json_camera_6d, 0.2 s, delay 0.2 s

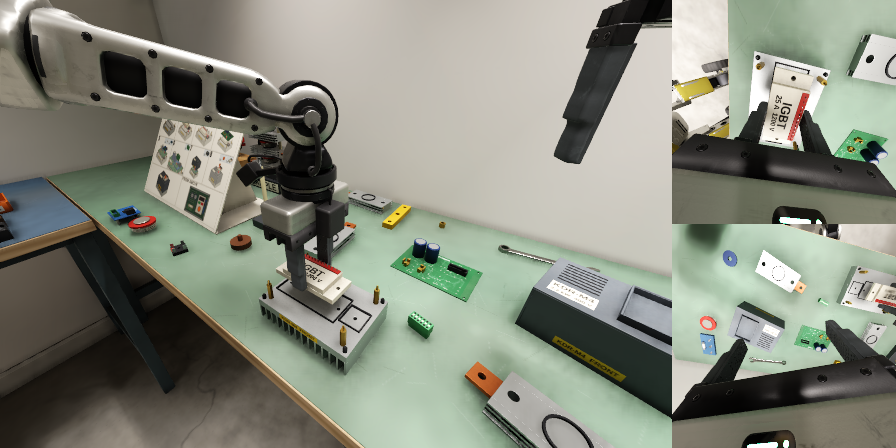R 239 -54 187, 0 87 50, -98 -10 17, 110. L -34 66 374, 0 87 49, 59 -40 70, 44. Base. Camera 328, 0 -87 -50
{"right": {"position": [0.239, -0.054, 0.187], "rotation": [-0.193, 0.489, -0.851, -0.981, -0.096, 0.167], "gripper": 0.110}, "left": {"position": [-0.034, 0.066, 0.374], "rotation": [-0.804, -0.293, 0.518, 0.595, -0.396, 0.699], "gripper": 0.044}, "base": [0.000, 0.000, 0.000]}

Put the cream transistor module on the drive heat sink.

{"right": {"position": [0.238, -0.054, 0.187], "rotation": [-0.193, 0.489, -0.851, -0.981, -0.096, 0.167], "gripper": 0.110}, "left": {"position": [-0.034, 0.080, 0.382], "rotation": [-0.804, -0.292, 0.518, 0.595, -0.400, 0.697], "gripper": 0.035}, "base": [0.000, 0.000, 0.000]}
